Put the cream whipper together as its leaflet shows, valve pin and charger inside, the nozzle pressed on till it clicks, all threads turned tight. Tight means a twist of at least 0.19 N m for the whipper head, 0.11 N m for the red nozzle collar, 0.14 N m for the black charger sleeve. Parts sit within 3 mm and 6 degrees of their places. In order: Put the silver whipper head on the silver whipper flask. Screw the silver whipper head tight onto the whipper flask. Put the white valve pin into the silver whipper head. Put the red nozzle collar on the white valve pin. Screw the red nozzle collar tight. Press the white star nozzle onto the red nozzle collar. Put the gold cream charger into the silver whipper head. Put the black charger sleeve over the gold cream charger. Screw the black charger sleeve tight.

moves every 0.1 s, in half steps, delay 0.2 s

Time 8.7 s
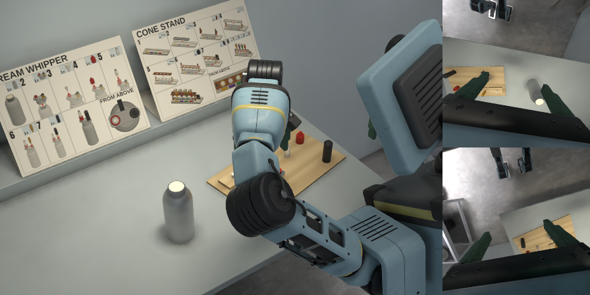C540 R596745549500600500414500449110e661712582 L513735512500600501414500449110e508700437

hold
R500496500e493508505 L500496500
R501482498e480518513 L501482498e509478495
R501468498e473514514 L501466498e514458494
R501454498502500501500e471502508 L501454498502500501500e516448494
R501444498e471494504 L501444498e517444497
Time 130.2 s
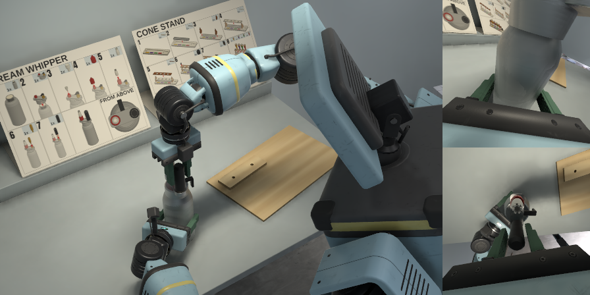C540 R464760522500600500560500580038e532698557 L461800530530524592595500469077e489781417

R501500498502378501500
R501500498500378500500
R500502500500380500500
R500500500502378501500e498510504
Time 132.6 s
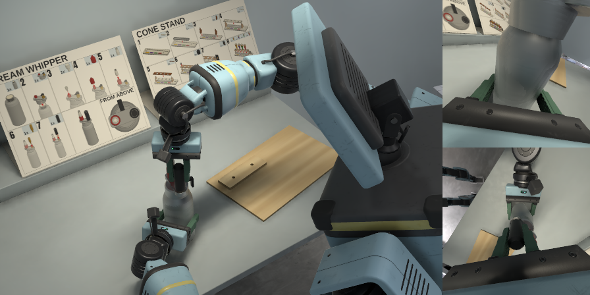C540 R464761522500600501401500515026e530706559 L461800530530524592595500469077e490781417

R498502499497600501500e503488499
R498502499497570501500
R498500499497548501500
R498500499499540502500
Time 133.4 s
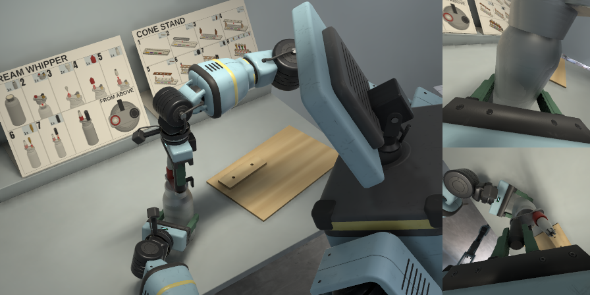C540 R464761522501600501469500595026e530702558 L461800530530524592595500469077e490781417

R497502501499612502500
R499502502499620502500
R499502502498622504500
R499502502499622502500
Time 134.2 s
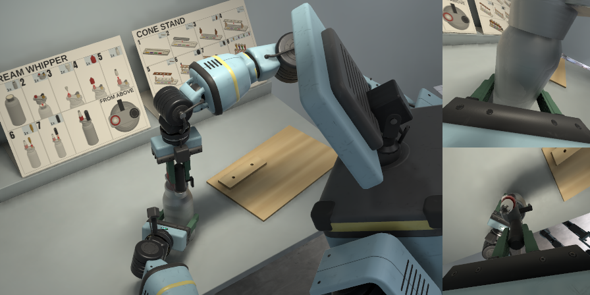C540 R464761522501600499596499529026e532696555 L461800530530524592595500469077e489781417

R499502502501546503500
R499502502501540503500
R499502502501540503500
R499502502502540501500
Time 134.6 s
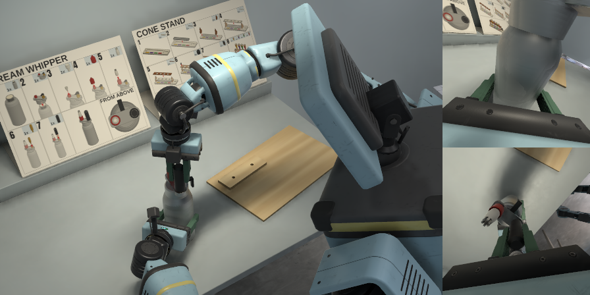C540 R464761522501600499598499480026e533693553 L461800530530524592595500469077e489781417

R499502502502546501500
R501502503501554503500
R501502503501544503500
R499502502502520501500
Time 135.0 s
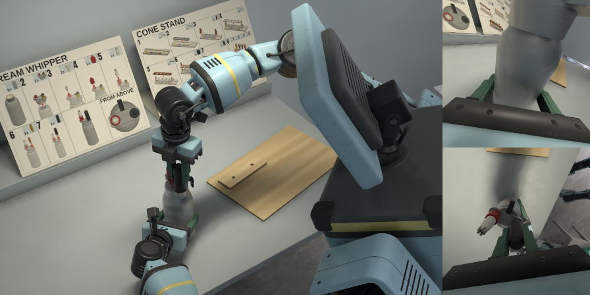C540 R464761522500600500586499449026e533691552 L461800530530524592595500469077e489781417

hold
hold
R501502503502500501512
hold
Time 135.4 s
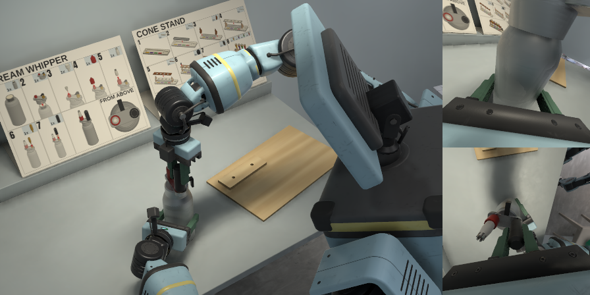C540 R464761522500600500577499437026e533690551 L461800530530524592595500469077e489781417

hold
hold
hold
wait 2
R498498499500468500500
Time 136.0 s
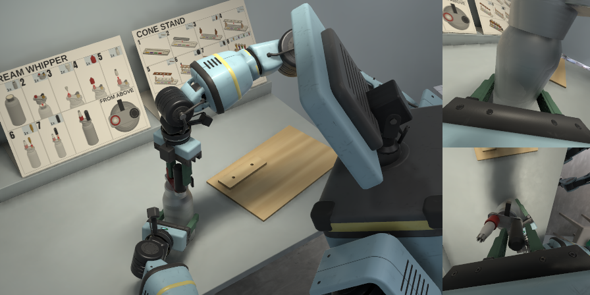C540 R464761522500600500577500437038e533690552 L461800530530524592595500469077e489782417

R498498499500420500500
R499500502500388500500
R499500502501380503500
R498500499502380501500e496516509
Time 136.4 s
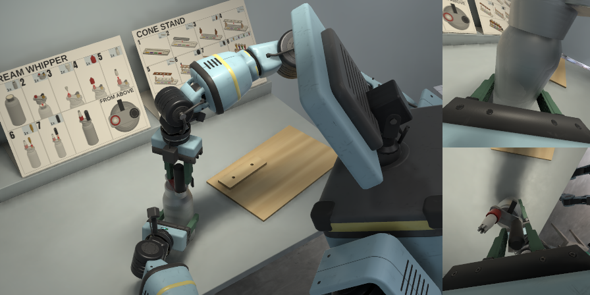C540 R464761522500600500595500470038e533692553 L461800530530524592595500469077e489781417

R499500497500378500500
R499500497500378500500
R500502500500378500500
R500500500502380501500
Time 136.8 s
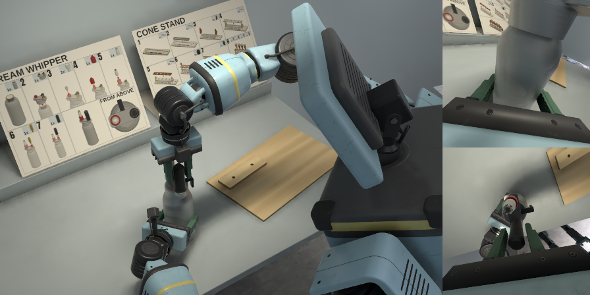C540 R464761522500600499576500565038e532698556 L461800530530524592595500469077e490781417

R501500498502378501500
R501500498502378501500e499512506
R501500498500378500500
R501500498500380500500
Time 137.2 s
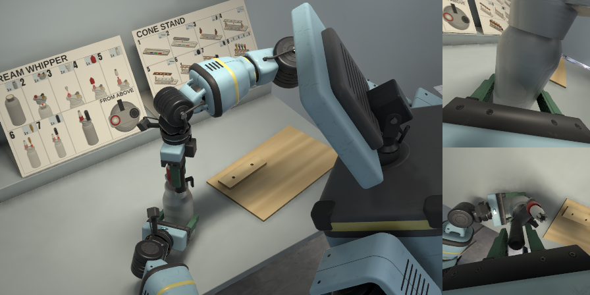C540 R464761522500600500508500600038e531701558 L461800530530524592595500469077e490781417

R500502500500380500500
R502500501502380501500
R502498501502380501500e498508504
R503500499500378500500
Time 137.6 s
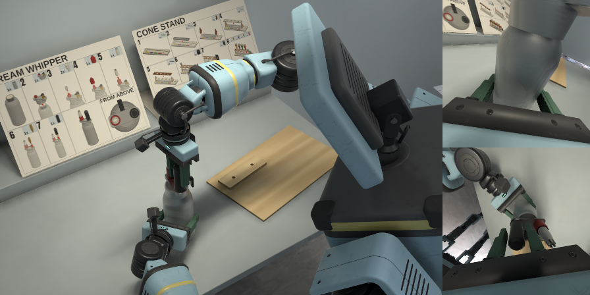C540 R464761522500600500428500569038e530704559 L461800530530524592595500469077e490781417

R500500500500378500500
R500500500500378500500
R502500501502378501500e498510504
R502500501502394501500
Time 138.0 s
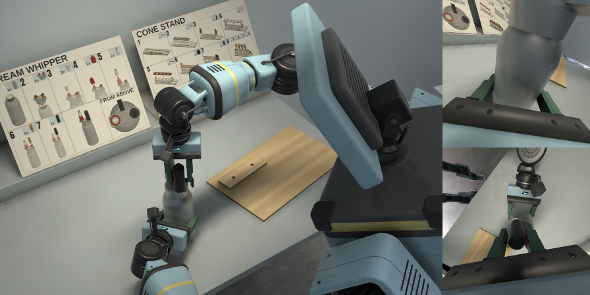C540 R464761521500600500401500486038e530707560 L461800530530524592595500469077e489781417

R500500500500418500462
R500500500500448500500
R500500500500478500500
hold
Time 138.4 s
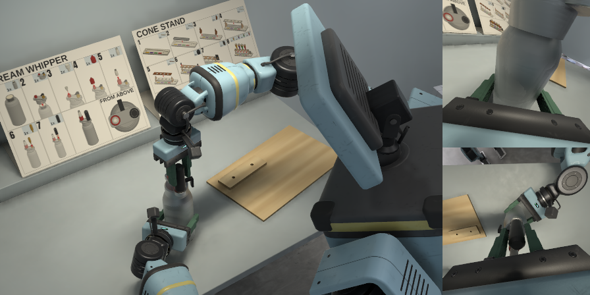C540 R464761521500600500436500424026e530709561 L461800530530524592595500469077e489782417

hold
R500500500500532500500
R500500500500580500500e504486497
R500500500500612500500
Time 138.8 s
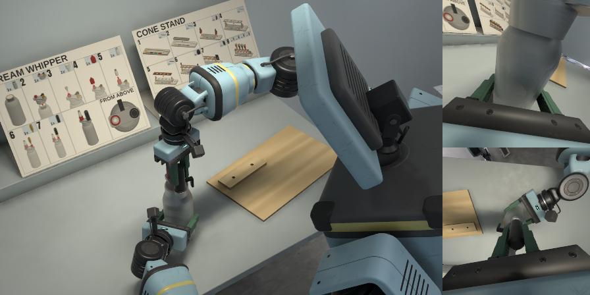C540 R464761521500600500435500424026e530709561 L461800530530524592595500469077e489782417

R500500500498620499500
R500502500498620499500
R500502500498622499500
R500502500498620499500e502482496
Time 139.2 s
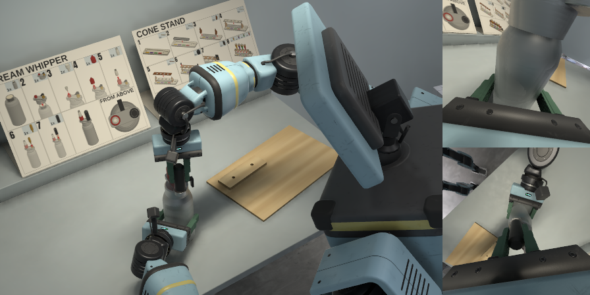C540 R464761522500600500400500493026e530707560 L461800530530524592595500469077e490781417

R498502499498620499500
R498502499498622499500
R500500500497622501500
R500500500497622501500
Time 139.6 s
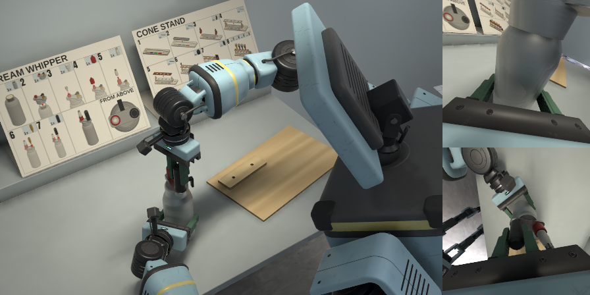C540 R464761522501600501432500574026e530704558 L461800530530524592595500469077e490781417

R500500500497622501500
R500500500497620501500
R500500500497622501500e505478494
R499500502499622502500
